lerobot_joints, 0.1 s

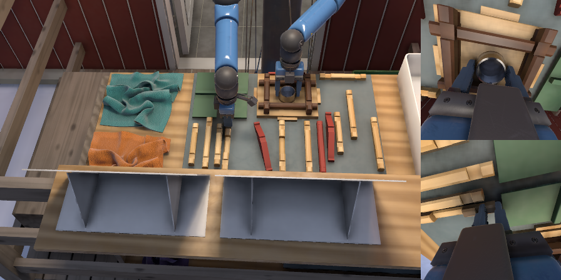R joints -2 14 69 0 -83 94, 513 -199 45, 0 0 -100, -100 2 0, 19. L joints -36 -2 90 -5 -82 36, 389 11 59, 15 0 -99, -1 -100 0, 64. Torso joints 845. Base. Camera 1501 -99 1366, -56 -10 -82, -7 99 -7
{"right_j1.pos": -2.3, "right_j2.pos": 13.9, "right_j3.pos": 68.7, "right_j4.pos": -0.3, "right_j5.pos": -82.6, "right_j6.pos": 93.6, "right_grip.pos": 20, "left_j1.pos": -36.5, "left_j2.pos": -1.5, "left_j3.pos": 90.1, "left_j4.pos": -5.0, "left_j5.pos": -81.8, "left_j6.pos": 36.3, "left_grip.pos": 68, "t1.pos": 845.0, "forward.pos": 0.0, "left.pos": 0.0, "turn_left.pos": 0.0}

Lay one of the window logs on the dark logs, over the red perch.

{"right_j1.pos": -2.3, "right_j2.pos": 13.8, "right_j3.pos": 69.2, "right_j4.pos": -0.3, "right_j5.pos": -83.0, "right_j6.pos": 93.6, "right_grip.pos": 0, "left_j1.pos": -36.6, "left_j2.pos": -1.5, "left_j3.pos": 90.6, "left_j4.pos": -5.0, "left_j5.pos": -82.3, "left_j6.pos": 36.4, "left_grip.pos": 67, "t1.pos": 845.0, "forward.pos": 0.0, "left.pos": 0.0, "turn_left.pos": 0.0}
